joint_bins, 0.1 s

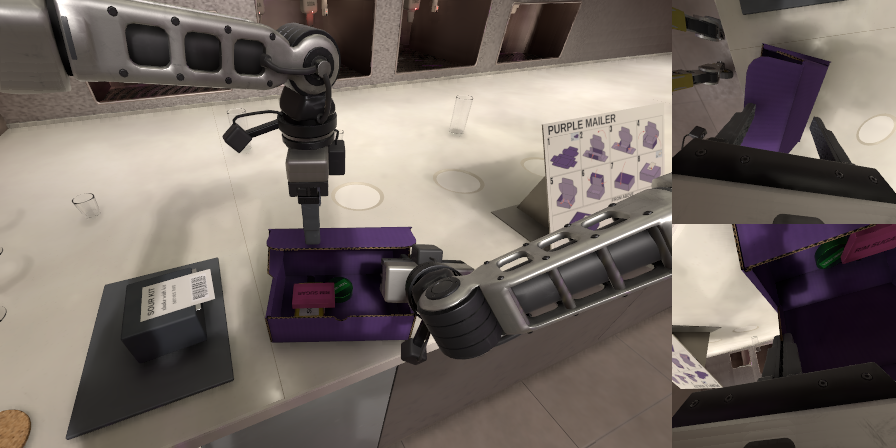R joints 100 32 -128 127 -164 79 122, 482 -124 149, 86 -1 -51, 3 100 3, 2. L joints 114 11 -113 77 -64 78 -31, 493 26 236, 3 0 -100, 100 1 3, 77. Torso joints 474. Base. Head -1 38. Camera 126 -1 510, 79 -1 -62, -2 -100 0

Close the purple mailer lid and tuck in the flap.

127 126 129 127 130 131 129 37 128 129 128 129 128 128 128 179 128 128 128 128 128 128
